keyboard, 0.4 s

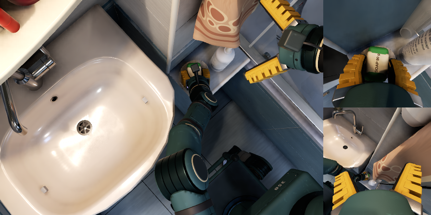R 162 530 170, -67 64 37, 11 -41 90, 87. L 123 1118 224, -5 75 65, 100 0 8, 47. Camera 1171, 0 100 9, 100 0 0

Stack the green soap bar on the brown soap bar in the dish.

L> f7 w1 x10
